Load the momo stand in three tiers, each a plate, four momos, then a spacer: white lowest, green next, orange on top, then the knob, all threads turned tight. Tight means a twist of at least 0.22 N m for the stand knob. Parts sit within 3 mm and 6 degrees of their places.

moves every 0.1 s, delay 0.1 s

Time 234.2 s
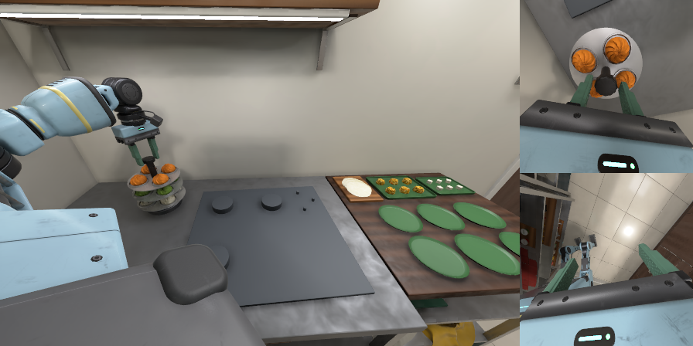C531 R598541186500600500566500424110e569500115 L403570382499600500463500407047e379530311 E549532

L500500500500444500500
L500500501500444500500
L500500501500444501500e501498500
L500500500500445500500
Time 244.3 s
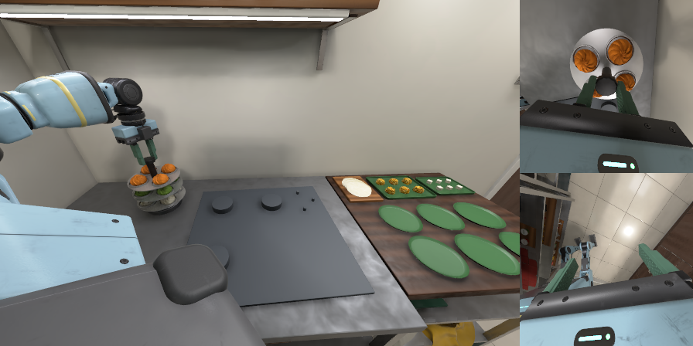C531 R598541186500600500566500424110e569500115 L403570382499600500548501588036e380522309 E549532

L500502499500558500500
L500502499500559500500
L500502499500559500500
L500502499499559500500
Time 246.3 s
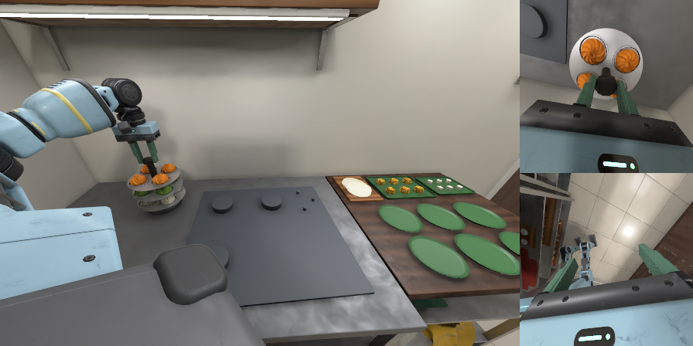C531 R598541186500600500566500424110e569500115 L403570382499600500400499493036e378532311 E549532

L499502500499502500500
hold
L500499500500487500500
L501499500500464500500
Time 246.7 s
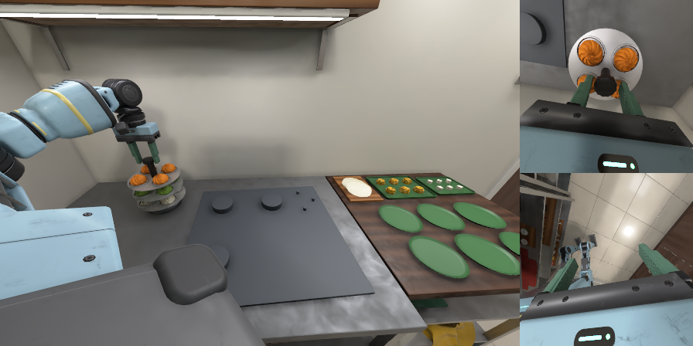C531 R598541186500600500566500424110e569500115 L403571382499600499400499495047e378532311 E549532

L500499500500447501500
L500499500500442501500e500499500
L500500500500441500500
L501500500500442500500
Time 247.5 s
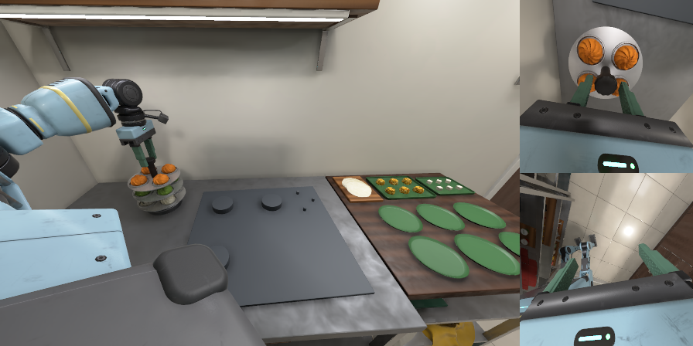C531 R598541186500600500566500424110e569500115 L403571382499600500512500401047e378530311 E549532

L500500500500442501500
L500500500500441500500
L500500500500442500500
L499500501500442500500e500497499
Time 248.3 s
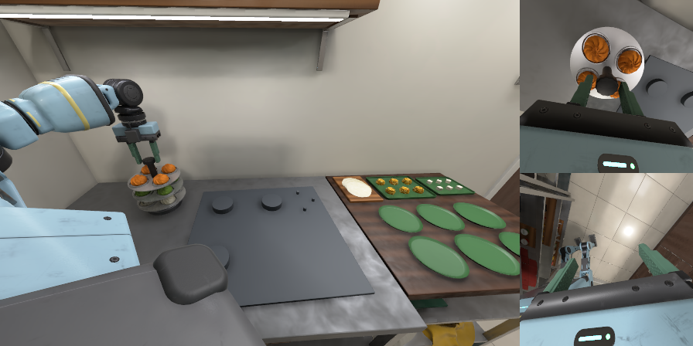C531 R598541186500600500566500424110e569500115 L403571382499600500596501529047e379526310 E549532

L499500500500442500500e501495498
L499500500500441500500
L500500499500441500500
L500499499500442501500
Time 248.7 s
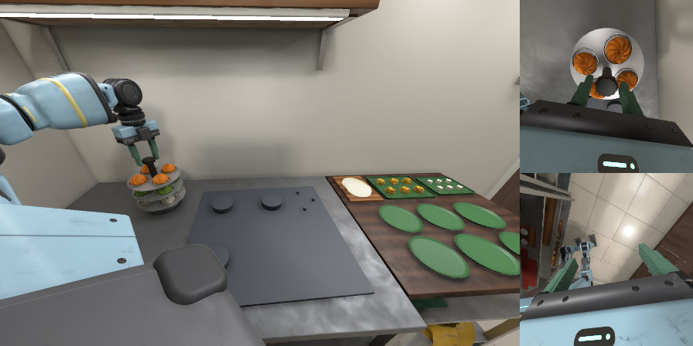C531 R598541186500600500566500425110e569500115 L403570382499600499539501592047e380523309 E549532

L500499500501442500500
L500500500501442500500e501493498
L500501499500455500500
L500500500500478500500
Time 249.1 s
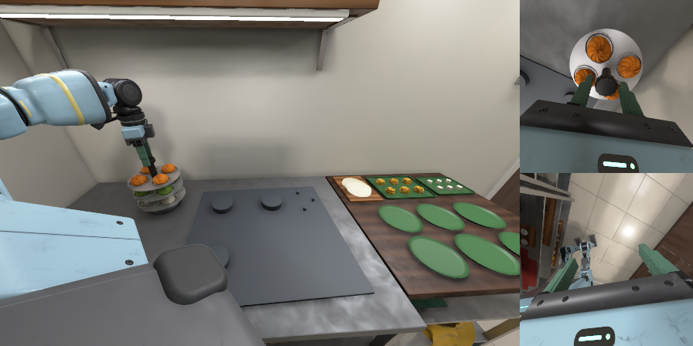C531 R598541186500600500566500424110e569500115 L403571382499600500457500590047e381519308 E549532

L500500500
hold
hold
L500500500500500500460
L500500500500500500460
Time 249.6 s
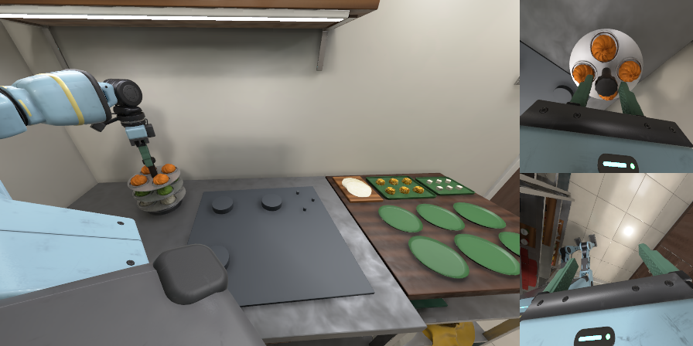C531 R598541186500600500566500424110e569500115 L403571382499600500447500585047e381518308 E549532

L500500500500500500460
L500500500500500500490
L500500500500512500490
L500501500500534500490
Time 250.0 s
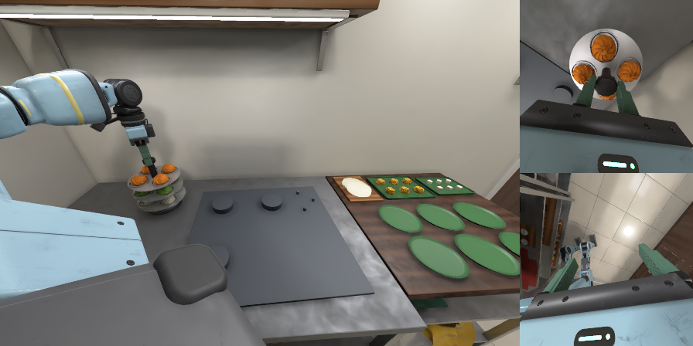C531 R598541186500600500566500424110e569500115 L403571382499600500447500585036e381518308 E549532

L500501500500550500500
L501501500500554500500
L501501500500554500500
L501501500500555500500
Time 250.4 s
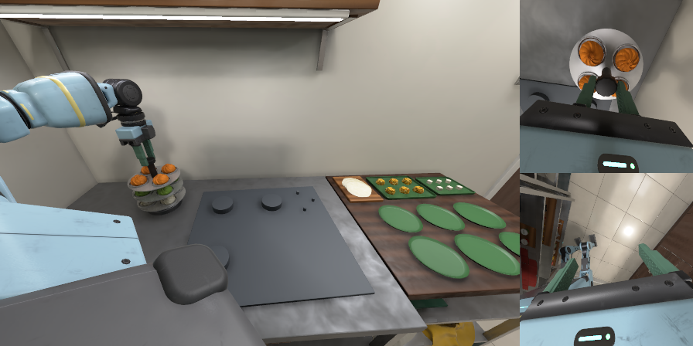C531 R598541186500600500566500424110e569500115 L403571382499600500508500600036e380521308 E549532

L501501500499555500500
L501501499499555500500
L501501499499555500500
L501501499499555500500
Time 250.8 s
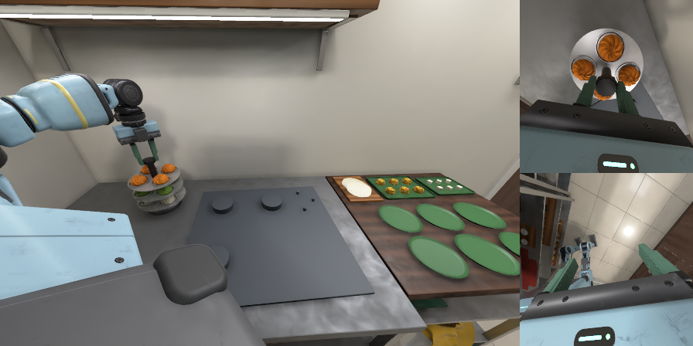C531 R598541186500600500566500424110e569500115 L403571382499600500578500562036e380524309 E549532

L501501499499555500500
L500501499499554500500
L500501498500554500500e498509501
L500501498500555500500
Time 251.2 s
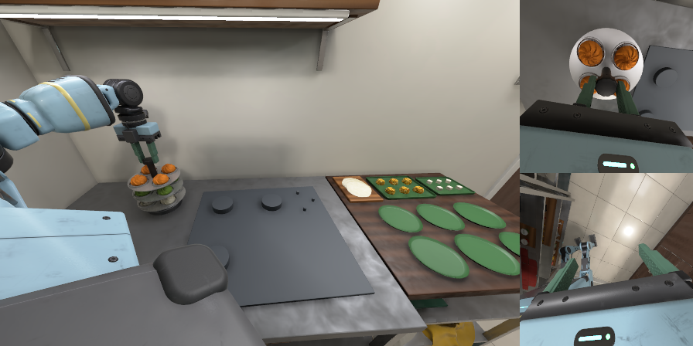C531 R598541186500600500566500424110e569500115 L403571383499600500599501486036e379526310 E549532

L500501498499555500500
L500501498499555501500
L499501498500555501500
L499501498500555500500
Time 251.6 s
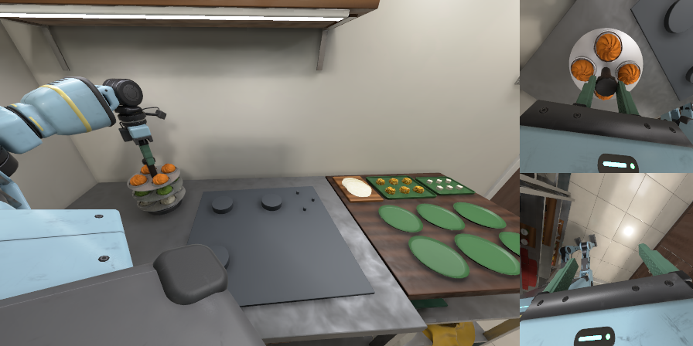C531 R598541186500600500566500425110e569500115 L404570382500600500557500418036e379529310 E549532

L499501499500551501500
L499501499500545501500
L499501499500538500500
L499501499500532500500
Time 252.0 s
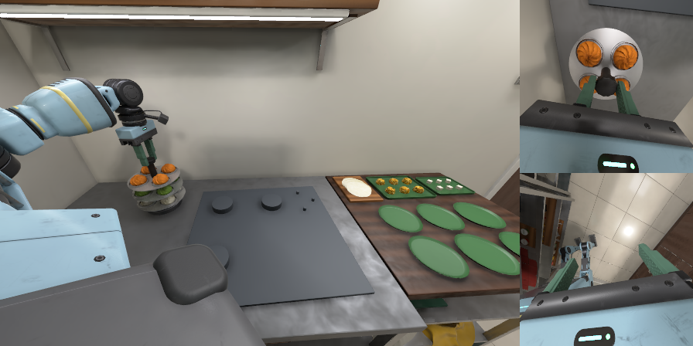C531 R598541186500600500566500424110e569500115 L404571382499600500486500401036e378530311 E549532

L499501499500527500500
L499501499500521500500
L499501499500515500500
L500501499
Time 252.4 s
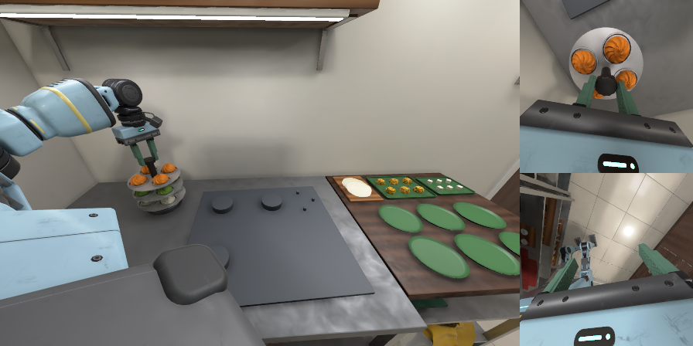C531 R598541186500600500566500424110e569500115 L403571382500600500449500414036e378531310 E549532

L500501499499503501500
hold
hold
L501501499499501500514
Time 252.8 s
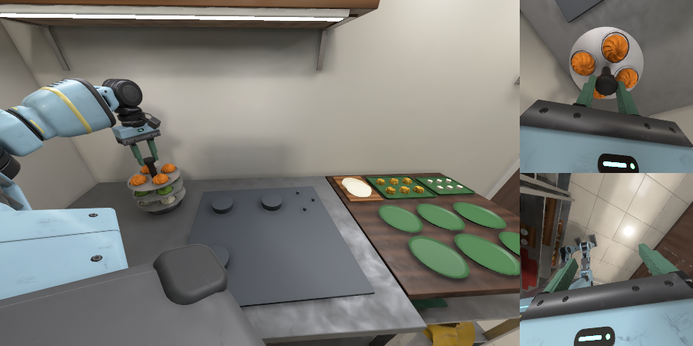C531 R598541186500600500566500424110e569500115 L403571382499600501444500417036e378531310 E549532

hold
hold
hold
L500500500
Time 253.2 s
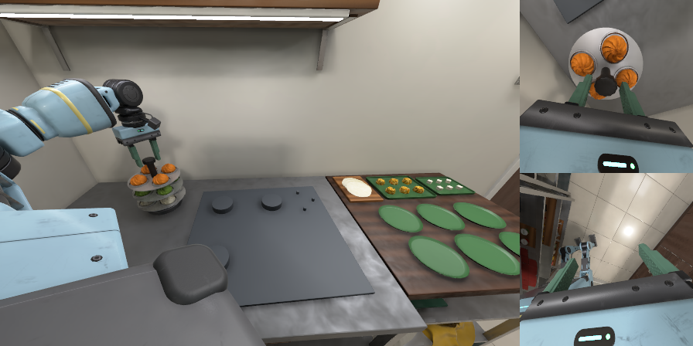C531 R598541186500600500566500424110e569500115 L403571382499600500443499418050e378531311 E549532

hold
hold
L500500500500500500460
L500500500500500500460
L500500500500500500460
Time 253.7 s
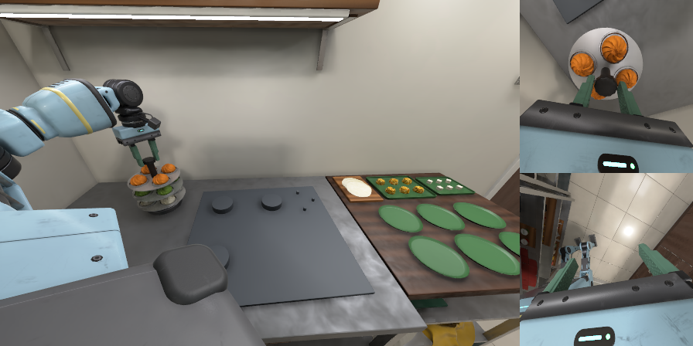C531 R598541186500600500566500424110e569500115 L404571382499600500443499418037e378531311 E549532

L499500499500500500490
L499500499500504500490
L499500499500513500490
L500500499500515500500
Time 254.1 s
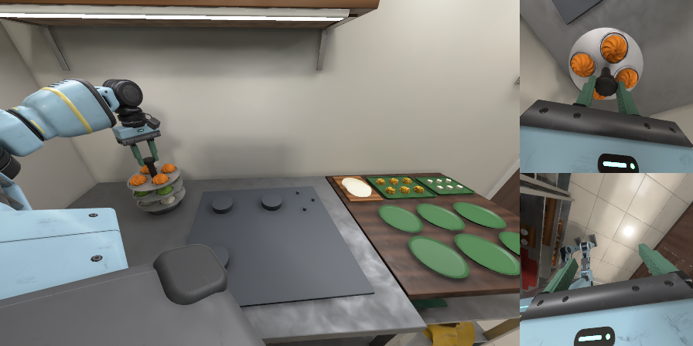C531 R598541186500600500566500424110e569500115 L403571382499600500440500420036e378531310 E549532

L500500499500510500500
hold
hold
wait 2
L500500499499502500514
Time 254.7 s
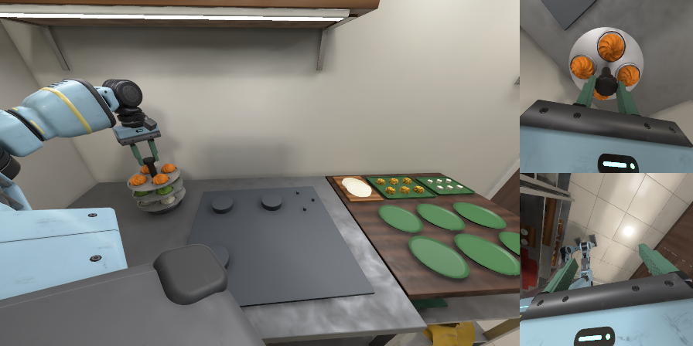C531 R598541186500600500566500424110e569500115 L403571382499600500432500427036e378531310 E549532

hold
hold
hold
hold
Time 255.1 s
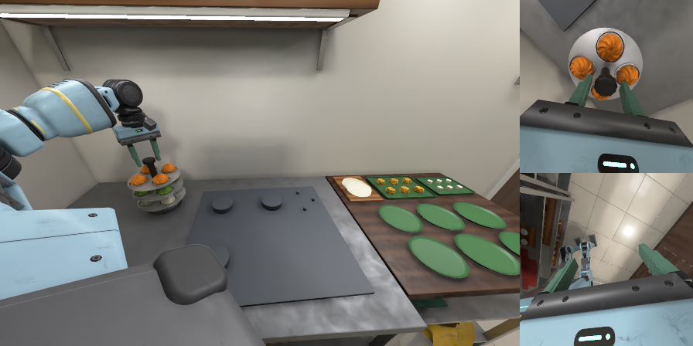C531 R598541186500600500566500424110e569500115 L403571382499600500431499428050e378531311 E549532

hold
L500493500500500500510
L500486499e502491499
L501480496e502484496
L504478490500500500520e500480490
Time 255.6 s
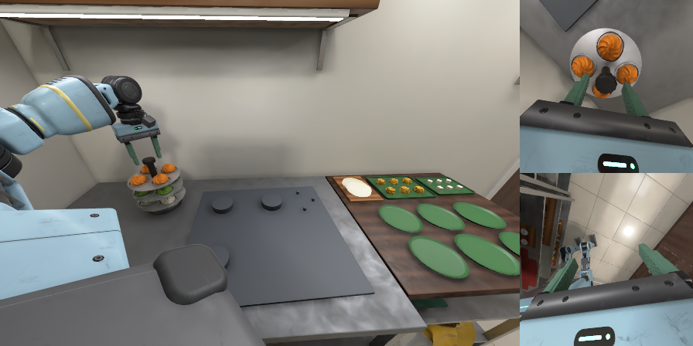C531 R598541186500600500566500424110e569500115 L403568382499600500431499428060e379529311 E549532

L509483476e496475479
L514491464e491478470
L516495458
L515496460500500500500
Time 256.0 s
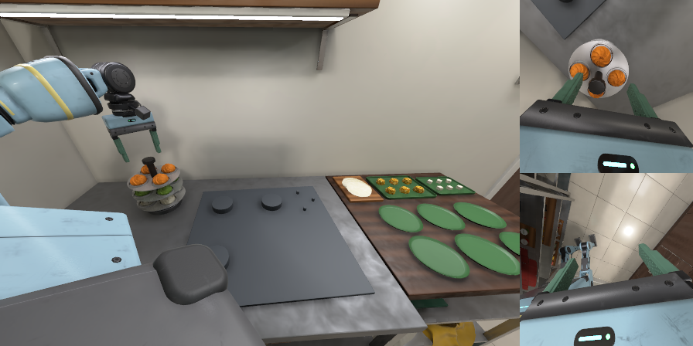C531 R598541186500600500566500424110e569500115 L407561372499600500431499428080e377520303 E549532

L511497470
L507498482
L503500492
L501501497
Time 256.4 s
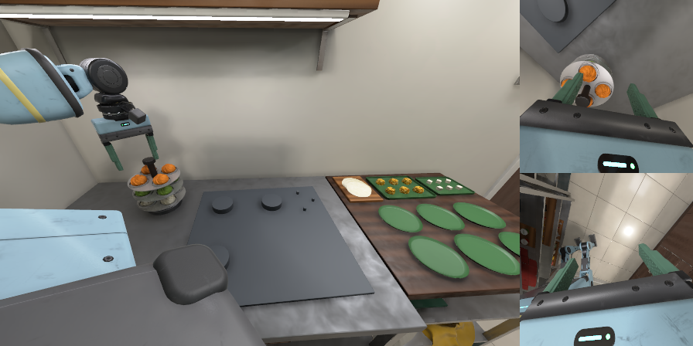C531 R598541186500600500566500424110e569500115 L412560359499600500431499428080e374518294 E549532

hold
hold
hold
hold
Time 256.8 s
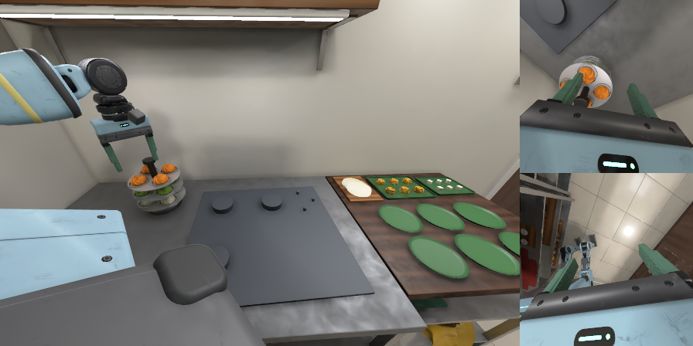C531 R598541186500600500566500424110e569500115 L412560358499600500431499428080e374518293 E549532

hold
hold
hold
hold
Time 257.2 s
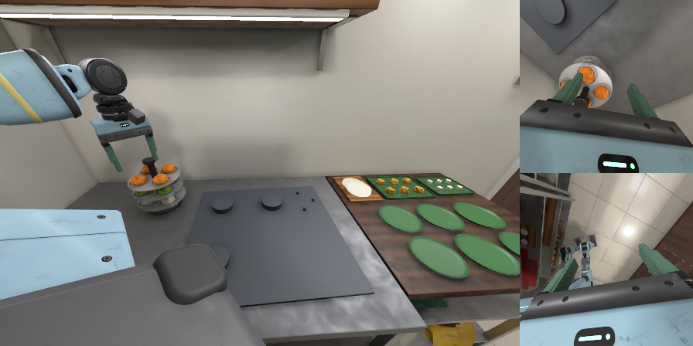C531 R598541186500600500566500424110e569500115 L412560358499600500431499428080e374518293 E549532

done
